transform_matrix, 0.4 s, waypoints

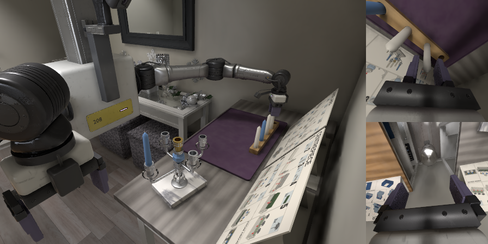R 500 -340 332, 0 0 -100, 0 100 0, 94. L 558 616 126, 0 0 -100, -51 86 0, 35. Base. Camera 779 -399 593, -55 68 -48, 79 62 -2
right matrix: -1.000 0.000 -0.002 0.500 0.000 1.000 0.000 -0.340 0.002 0.000 -1.000 0.332; gripper: 0.094
left matrix: -0.860 -0.510 -0.001 0.558 -0.510 0.860 -0.002 0.616 0.001 -0.001 -1.000 0.126; gripper: 0.035
base: 0.000 0.000 0.000

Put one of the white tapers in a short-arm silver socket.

right matrix: -1.000 0.000 -0.001 0.500 0.000 1.000 0.001 -0.340 0.001 0.001 -1.000 0.332
left matrix: -0.860 -0.510 0.001 0.558 -0.510 0.860 -0.002 0.616 0.000 -0.002 -1.000 0.108; gripper: 0.013
